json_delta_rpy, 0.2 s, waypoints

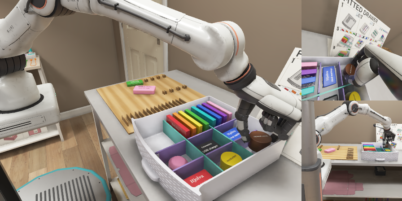R 650 -600 76, 8 3 -100, 82 -58 5, 28, tips 22 32 177, 21 100 178, 9 64 89, -15 61 80, -31 59 72. Base. Camera 214 -832 406, 40 80 -45, 88 -47 -5

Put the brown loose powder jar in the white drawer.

{"arm": {"position": {"x": 0.1, "y": 0.2, "z": -2.7}, "grip": 0.10, "thumb": {"thumb_x": 1.5, "thumb_y": 14.9, "thumb_z": -2.6}, "index": {"index_x": 1.7, "index_y": -13.8, "index_z": -2.8}, "middle": {"middle_x": 0.0, "middle_y": 0.1, "middle_z": 0.0}, "ring": {"ring_x": -0.4, "ring_y": 0.5, "ring_z": -0.6}, "little": {"little_x": 0.7, "little_y": -0.2, "little_z": 0.6}}}
